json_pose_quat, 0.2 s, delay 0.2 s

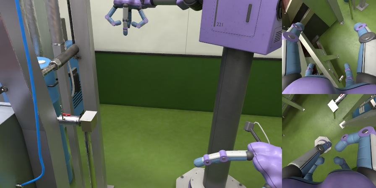R 438 -364 1183, 25 11 -96, -73 -64 -26, 15, tips 0 0 179, 34 0 132, 0 34 132, -34 0 132. L 680 330 897, 45 -58 -68, -78 -62 1, 195, tips 0 110 179, 110 0 179, 0 -110 179, -110 0 179. Camera 1165 512 1413, -62 -65 -44, -73 69 0
{"right": {"position": [0.438, -0.364, 1.183], "rotation": [0.104, -0.900, 0.413, -0.089], "gripper": 0.015, "thumb": [0.000, 0.000, 0.179], "index": [0.034, 0.000, 0.132], "middle": [0.000, 0.034, 0.132], "ring": [-0.034, 0.000, 0.132]}, "left": {"position": [0.680, 0.330, 0.897], "rotation": [0.177, 0.827, -0.395, 0.359], "gripper": 0.195, "thumb": [0.000, 0.110, 0.179], "index": [0.110, 0.000, 0.179], "middle": [0.000, -0.110, 0.179], "ring": [-0.110, 0.000, 0.179]}}

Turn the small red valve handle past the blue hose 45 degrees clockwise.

{"right": {"position": [0.481, -0.341, 1.107], "rotation": [0.184, -0.910, 0.365, -0.068], "thumb": [0.000, 0.001, 0.178], "index": [0.035, 0.000, 0.132]}}
